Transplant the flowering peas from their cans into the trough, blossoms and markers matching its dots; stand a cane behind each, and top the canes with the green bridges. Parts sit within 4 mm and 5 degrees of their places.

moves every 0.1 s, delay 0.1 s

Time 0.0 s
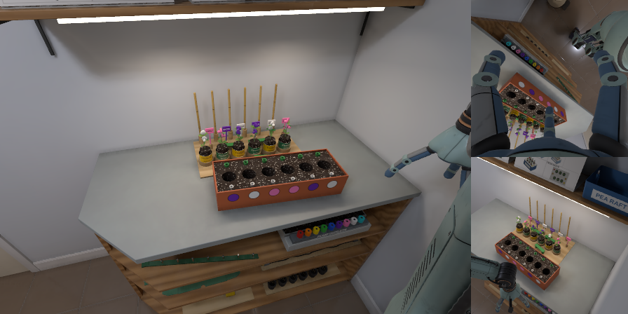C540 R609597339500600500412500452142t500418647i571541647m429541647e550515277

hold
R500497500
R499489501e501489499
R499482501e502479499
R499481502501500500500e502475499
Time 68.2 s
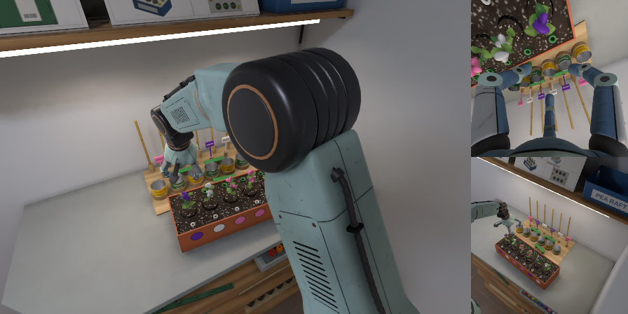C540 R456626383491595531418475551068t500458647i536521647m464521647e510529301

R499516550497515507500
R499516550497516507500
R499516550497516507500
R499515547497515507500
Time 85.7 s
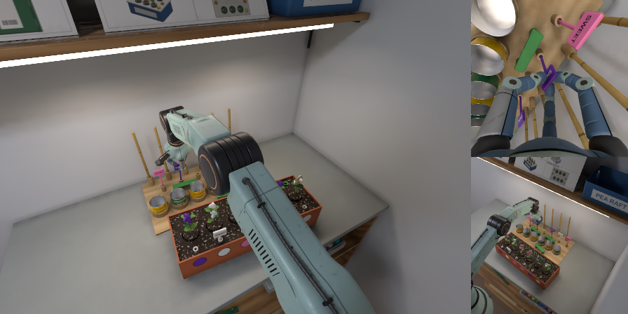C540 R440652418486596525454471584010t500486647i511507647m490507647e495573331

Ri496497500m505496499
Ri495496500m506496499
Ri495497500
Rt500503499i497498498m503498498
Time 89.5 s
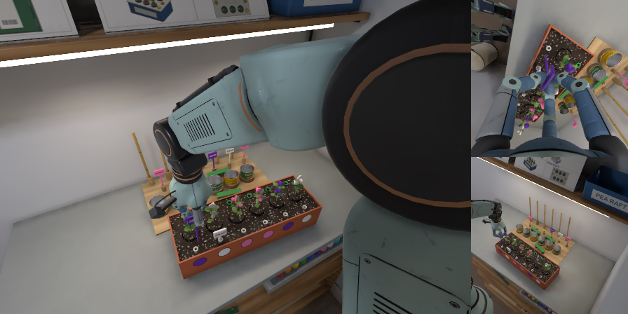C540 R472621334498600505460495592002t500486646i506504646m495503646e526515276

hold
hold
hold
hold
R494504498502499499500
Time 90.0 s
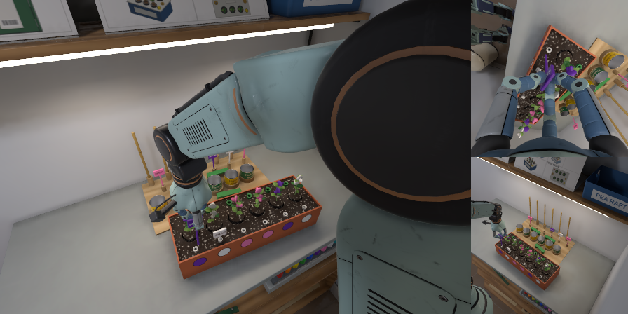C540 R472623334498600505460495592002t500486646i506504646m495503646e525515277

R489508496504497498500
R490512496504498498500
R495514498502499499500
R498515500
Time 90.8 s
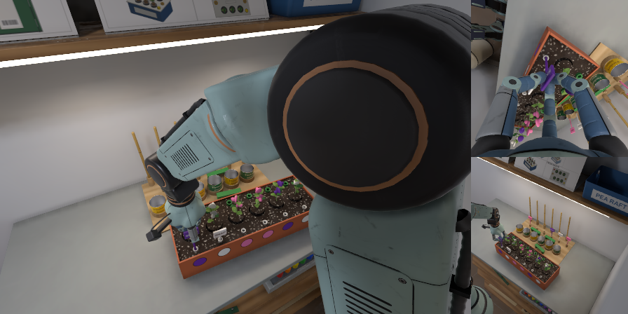C540 R468635332500600509457492590002t500486646i506504646m495503646e519518281

R500525500
R500519500
R500513499
R500507499
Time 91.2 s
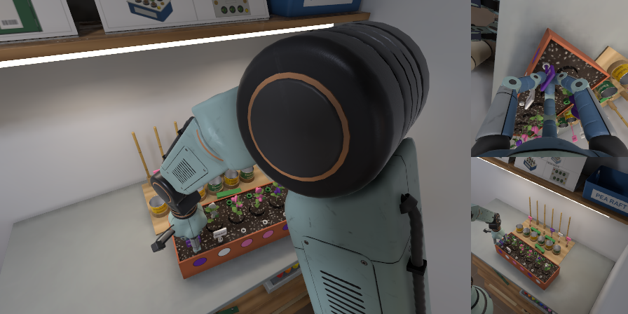C540 R468645332500600509458492590002t500486646i506504646m495503646e514521285

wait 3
Rt500504498i495497497m505497497
Rt500501500i499500500m501500500
Rt500498500i502501500m498501500
Rt500496500i504502500m497502500
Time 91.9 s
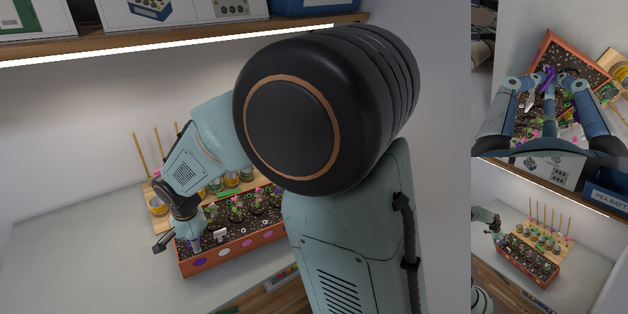C540 R468646332500600509457491590004t500485646i507504646m494504646e514521286

Rt500496499m496502499
Rt500497500i503501500
Rt500501500i505503500m494503500
hold
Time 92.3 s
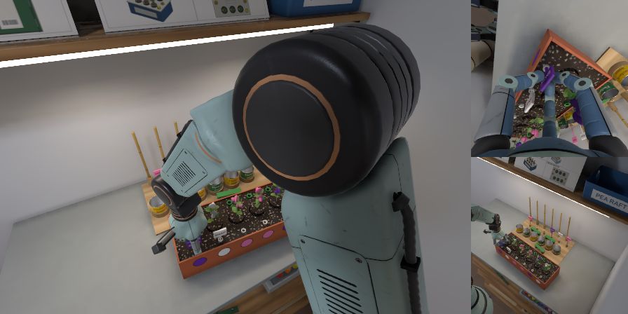C540 R468646332500600509457491590012t500481646i510506646m491506646e514521286

Rm496502501
hold
hold
Ri501500500
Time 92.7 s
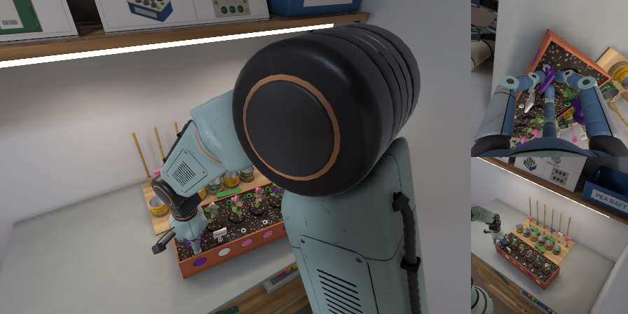C540 R468646332500600509457491590017t500483646i514509646m486509647e514521286

hold
R500495500t500494500i506503500m494503500
R501487500
R501475501
R500463501501500501500
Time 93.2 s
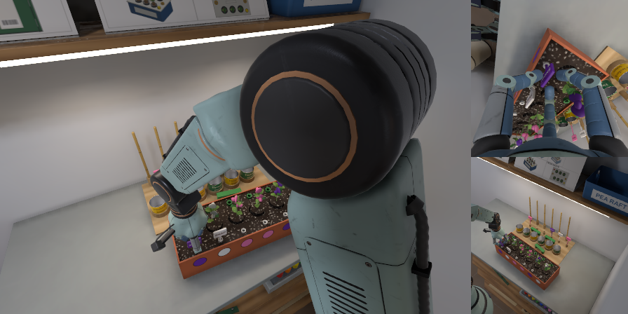C540 R468642332500600509457491590028t500478646i519511646m481511647e515520285

R498458502
R495459506501499501500
R491470512502499501500
R487485517502499502500
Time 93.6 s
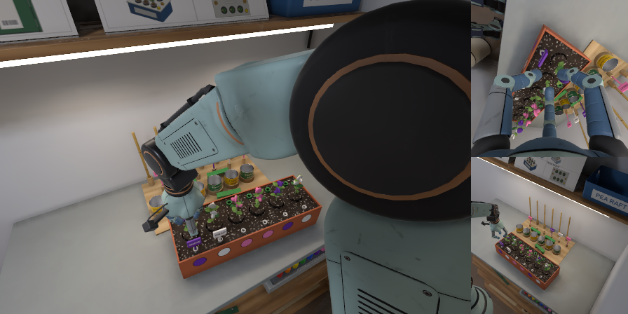C540 R466625335498599512457489589030t500477646i520512646m480512647e522516278

R482495526502499502500
R478500535503499502500
R475501542
R474501544502499502500
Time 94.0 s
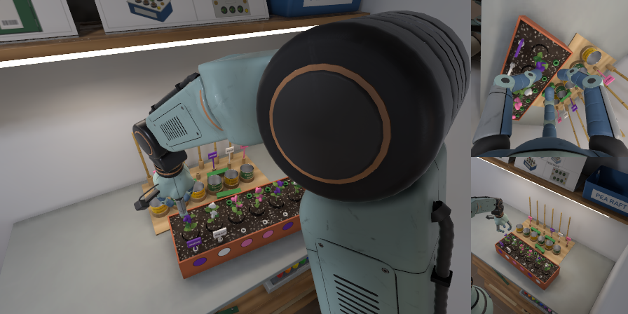C540 R458623347495599515456485588030t500477646i520512646m480512647e518519283

R474503545503499502500
R474506546504499502500
R474509545503499502500
R474511545503499503500
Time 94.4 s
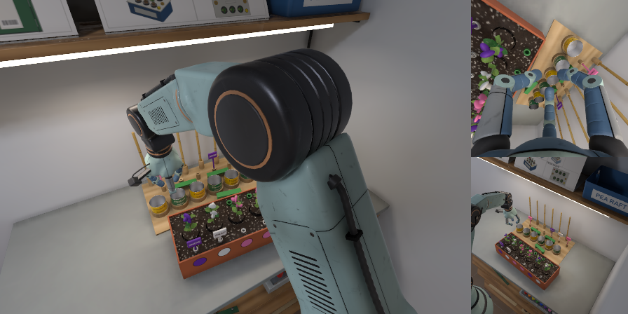C540 R446624367493598518455481587030t500477646i520512646m480512647e508528296

R475514545503500503500
R476515543503500502500
R475516542504499502500
R475517542504499502500
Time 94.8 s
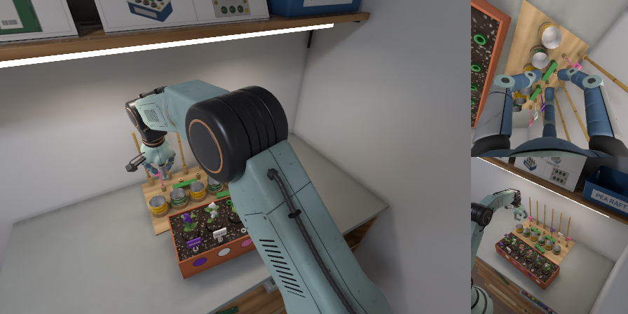C540 R435630386490597520455477586030t500477646i520512646m480512647e498542309

R476518541503499502500
R477517539503499503500
R481513532
R487509522
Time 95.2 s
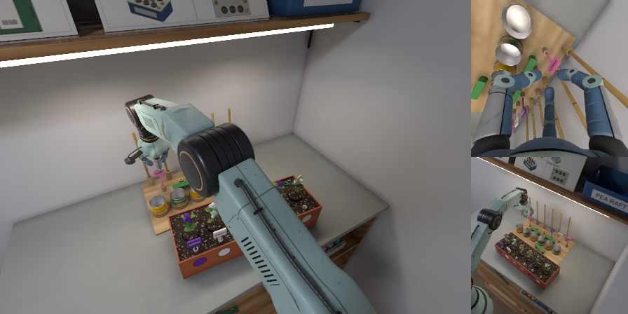C540 R425638403487596524455473585030t500477646i520512646m480512647e490563321

R492505513502499501500
hold
R499500501
hold
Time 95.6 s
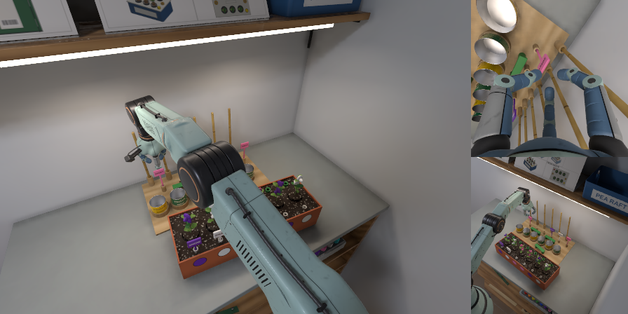C540 R422639408486596525454471584030t500477646i520512646m480512647e486575325

hold
hold
R500508501
R499516502
R499521503
